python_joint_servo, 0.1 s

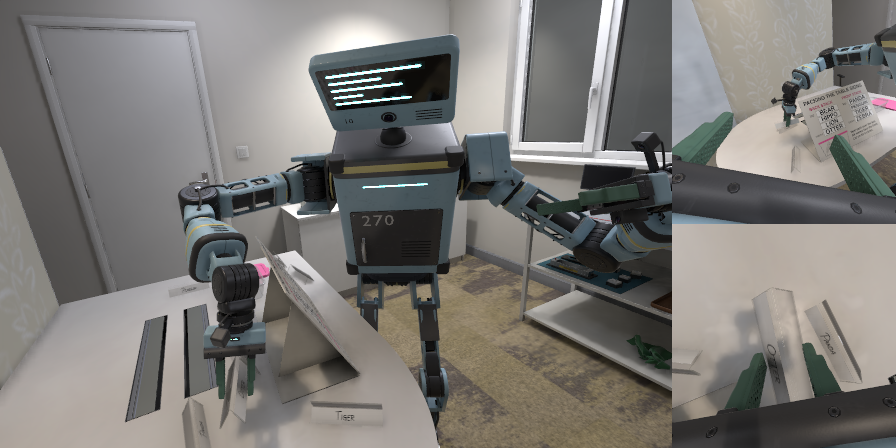R joints 115 52 -110 97 -106 62 29, 568 -319 106, 27 -4 -96, 36 -92 14, 42. L joints 55 48 4 104 -50 80 -67, 459 275 423, 13 -99 -7, -92 -9 -39, 110. Torso joints 428. Base. Camera 1044 -10 580, -94 -17 -29, -15 99 -8
right.servo_j([2.013, 0.905, -1.915, 1.692, -1.850, 1.086, 0.501])
right.gripper.move(0.042)
left.servo_j([0.965, 0.837, 0.076, 1.823, -0.880, 1.392, -1.175])
left.gripper.move(0.110)
torso.move(0.428)
base.move(0.000, 0.000, 0.000)

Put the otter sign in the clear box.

right.servo_j([2.029, 0.909, -1.904, 1.698, -1.834, 1.108, 0.492])
right.gripper.move(0.040)
left.servo_j([0.966, 0.837, 0.075, 1.822, -0.880, 1.392, -1.175])
